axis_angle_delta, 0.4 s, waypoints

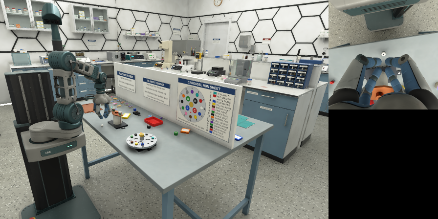R 49 352 931, 0 0 -100, -58 81 0, 21, tips 0 -20 157, 20 0 157, 0 20 157, -19 0 157. Base. Camera 1244 -119 1407, -72 61 -33, 64 76 2

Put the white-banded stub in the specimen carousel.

position: -0.2 -0.7 -0.6; rotation: 0.13 0.98 0.18 0.1; gripper: 2.0; thumb: 0.0 0.0 0.0; index: 0.0 0.0 0.0; middle: 0.0 0.0 0.0; ring: 0.0 0.0 0.0
base: 0.0 0.0 0.0
